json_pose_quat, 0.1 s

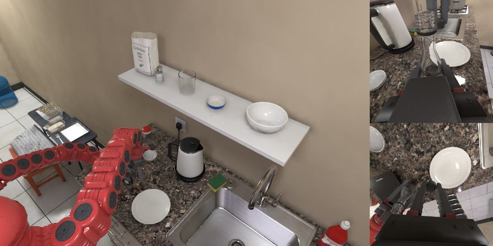R 637 18 179, -1 0 -100, -45 -89 1, 27. L 632 101 105, 37 -84 -39, -92 -40 0, 46. Camera 210 -644 1161, 57 49 -65, 65 -76 0
{"right": {"position": [0.637, 0.018, 0.179], "rotation": [0.003, 0.972, -0.234, -0.002], "gripper": 0.027}, "left": {"position": [0.632, 0.101, 0.105], "rotation": [0.304, 0.698, -0.455, 0.462], "gripper": 0.046}}

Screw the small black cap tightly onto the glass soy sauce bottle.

{"right": {"position": [0.636, 0.048, 0.229], "rotation": [0.000, 0.985, -0.174, 0.000], "gripper": 0.000}, "left": {"position": [0.632, 0.101, 0.106], "rotation": [0.303, 0.698, -0.455, 0.462], "gripper": 0.036}}
